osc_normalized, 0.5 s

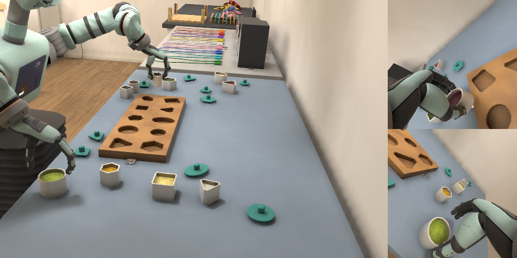R 449 -511 65, 1 0 -100, 100 0 1, 71, tips 13 -2 104, 18 81 105, 4 81 105. L 579 74 93, 1 1 -100, -92 -38 -1, 27, tips 12 -18 105, 19 -57 105, 3 -58 105. Base. Camera 771 -1134 463, -4 91 -42, 100 7 5

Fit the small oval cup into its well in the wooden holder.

[0.000, -0.002, -0.001, 0.000, 0.000, 0.000, -0.75, 0.000, 0.000, 0.000, 0.000, 0.000, 0.000, 0.000, 0.000, 0.000, -0.147, -0.248, -0.162, -0.007, -0.002, 0.241, 0.70, 0.000, 0.000, 0.000, 0.000, 0.000, 0.000, 0.000, 0.000, 0.000, 0.000, 0.000, 0.000]
